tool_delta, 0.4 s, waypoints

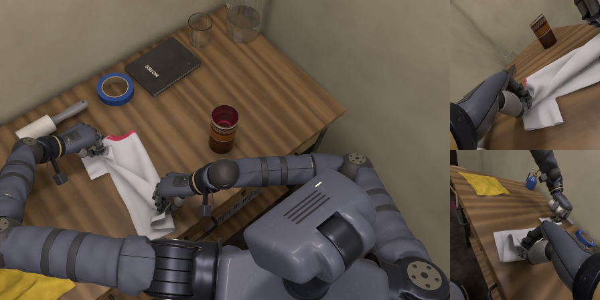R -59 1151 495, -19 97 -17, -96 -15 24, 0, tips 15 38 125, 21 53 125, 4 52 126, -13 48 122, -28 49 110. L -255 1163 674, 29 93 24, -71 37 -60, 0, tips 15 -36 123, 21 -47 124, 4 -45 125, -12 -47 122, -27 -49 109. Camera 1200, 7 86 51, 100 -9 0

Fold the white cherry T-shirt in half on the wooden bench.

R500500500500500500526t501487500i500517501m500516499r500522501l499520501 L500500500500500500527t500512501i500478502m500475502r499477501l498477501
